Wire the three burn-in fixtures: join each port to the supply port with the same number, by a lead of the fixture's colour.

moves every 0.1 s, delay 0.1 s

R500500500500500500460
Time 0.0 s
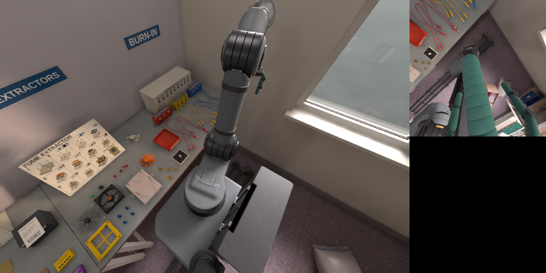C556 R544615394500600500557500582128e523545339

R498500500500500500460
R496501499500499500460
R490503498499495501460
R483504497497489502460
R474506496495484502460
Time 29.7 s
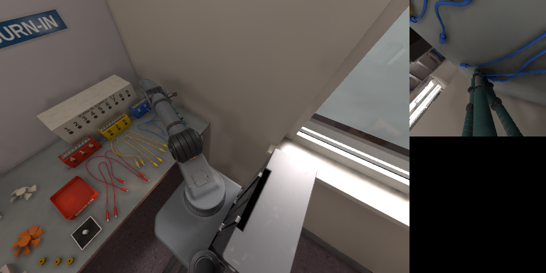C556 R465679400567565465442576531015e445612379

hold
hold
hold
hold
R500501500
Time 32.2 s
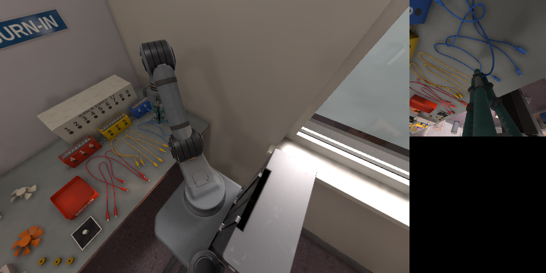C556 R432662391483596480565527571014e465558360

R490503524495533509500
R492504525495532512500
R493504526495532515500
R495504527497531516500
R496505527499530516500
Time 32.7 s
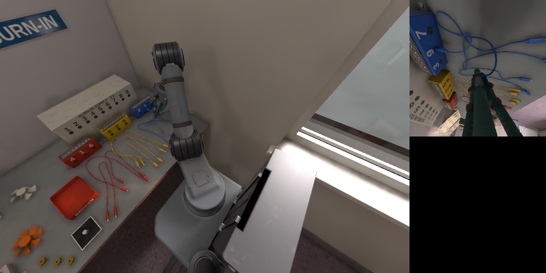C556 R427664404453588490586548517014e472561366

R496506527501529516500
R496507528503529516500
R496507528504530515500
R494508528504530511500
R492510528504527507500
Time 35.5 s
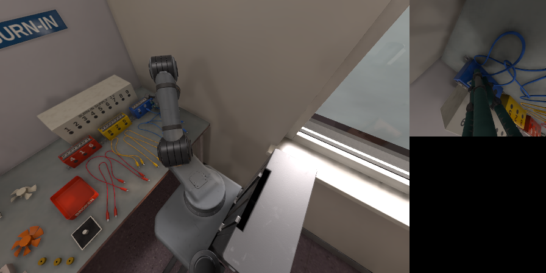C556 R412672435439567543555574462014e464573372

R491500506
R492500506
hold
R494500504
R496500503
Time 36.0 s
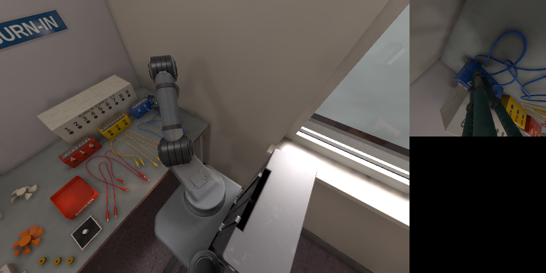C556 R412672436440567542555574461014e463574372

hold
hold
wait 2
R494500504
R492500506
R490500507
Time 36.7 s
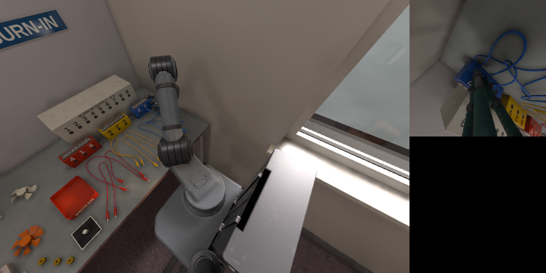C556 R412672436439567543555574462014e463574372

R488500508
hold
hold
R492499505
R495499503
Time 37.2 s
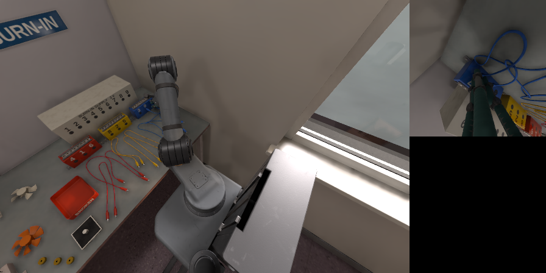C556 R411672436440568542556573461014e463574372

R496499502
hold
hold
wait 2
R491499506
R487499508
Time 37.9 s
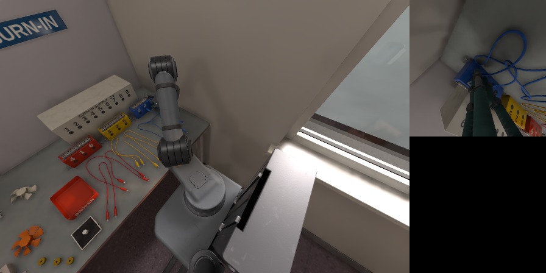C556 R412672435439567543555574462014e463574371

R485499510
R483499511
hold
R484499511
R490499507
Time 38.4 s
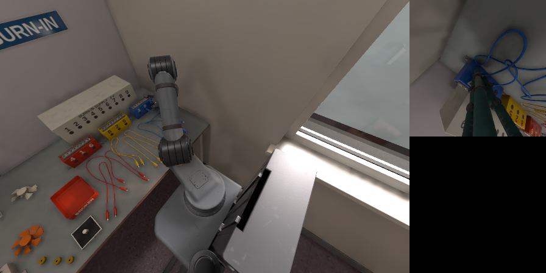C556 R411672436440569542556573461014e462574373

R495499503
R496499502
R496499502
hold
hold
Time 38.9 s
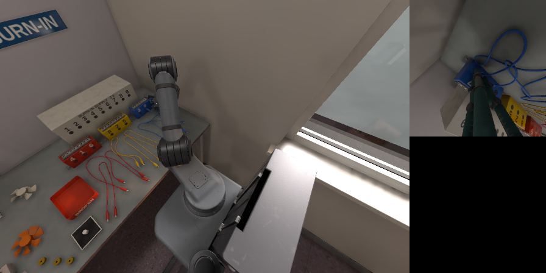C556 R412672435439567543555574462014e463574371

hold
R489499507
R482499512
R480499514
R478499515
hold
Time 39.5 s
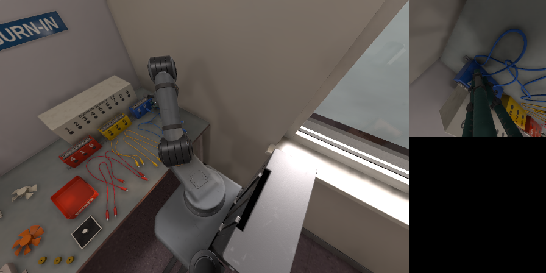C556 R410672437440568542556573461014e461574374

R480500514502501503500
R487500509
R495500503
R496499502
R496499502
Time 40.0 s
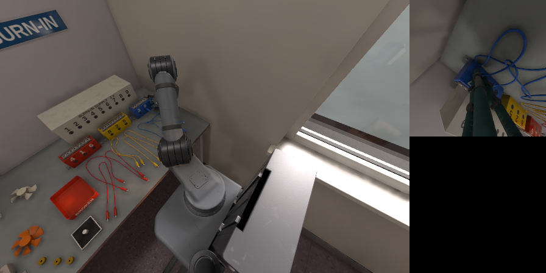C556 R412672435440568542555574461014e463574371

hold
hold
hold
R500501500500500500500
hold
hold
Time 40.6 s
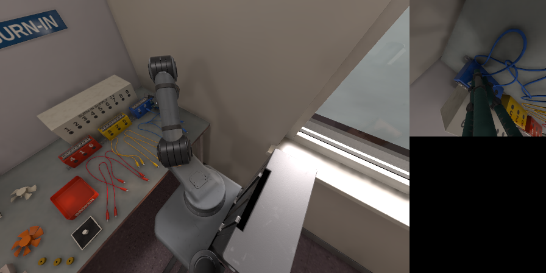C556 R412672435439567543555574461014e464574371

hold
R499501500500500500510
R499501500500500500509
hold
R499500501
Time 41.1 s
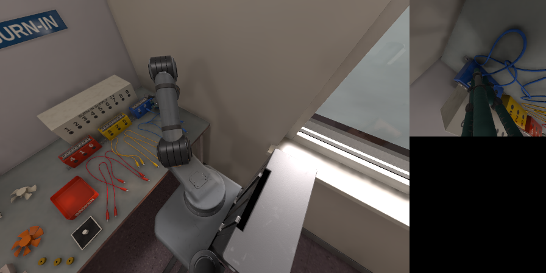C556 R412672435439567543555574461021e463574371

hold
hold
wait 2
R501500500501500501500
R503501499
R504501498
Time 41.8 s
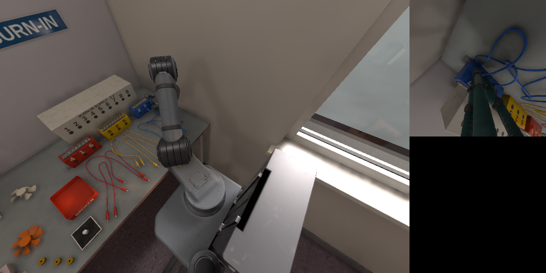C556 R412672435439566543554575462022e464574371

R502501498
hold
hold
R500500500500500500497
hold
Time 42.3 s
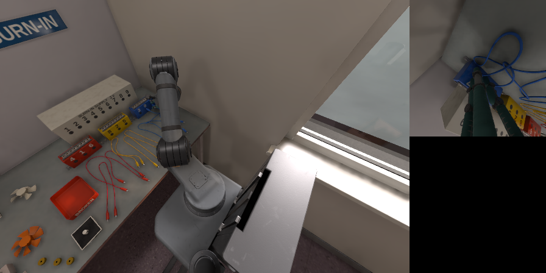C556 R413673435439566544554575462023e465574371

R500500501500500500478
R499500501
hold
hold
hold
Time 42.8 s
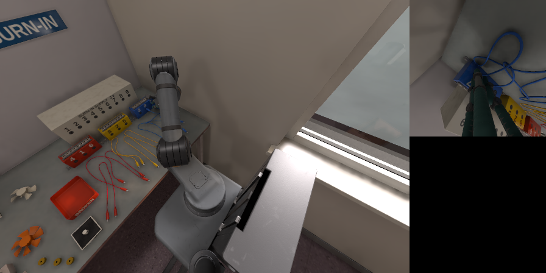C556 R413673435439566543554575462015e464574371

hold
hold
hold
R498499501
hold
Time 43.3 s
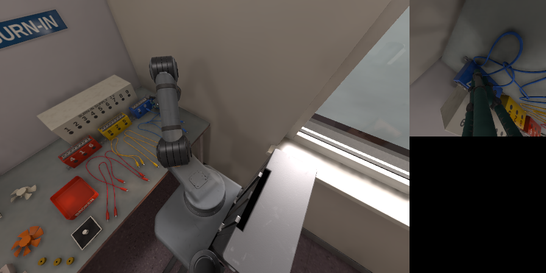C556 R413673435439566543554575462014e464574371

R496499503
R495499504
R493499505
R491499506
hold
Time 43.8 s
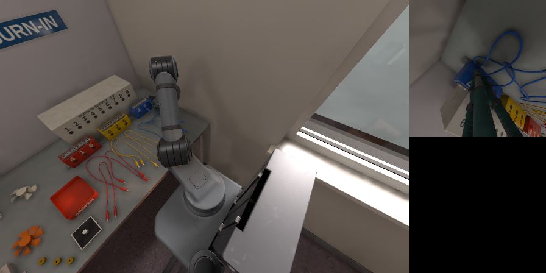C556 R413673435439567543555574462014e464574372

hold
R495498504
R497498502
hold
hold
